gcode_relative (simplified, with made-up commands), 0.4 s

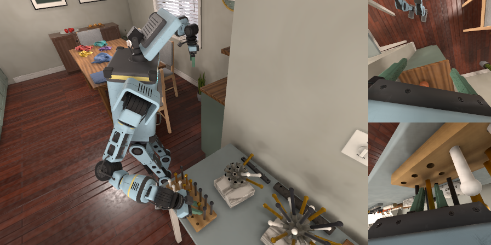R 264 -582 856, 71 1 -70, -2 100 0, 24. L 340 291 1216, 0 0 -100, 0 100 0, 110. Base. Camera 215 -1002 1742, 2 77 -64, 100 -7 -6

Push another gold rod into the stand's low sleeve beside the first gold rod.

T1 G91 G1 X0.3 Y0.0 Z-0.1 A0.0 B0.0 C0.0 S0.4
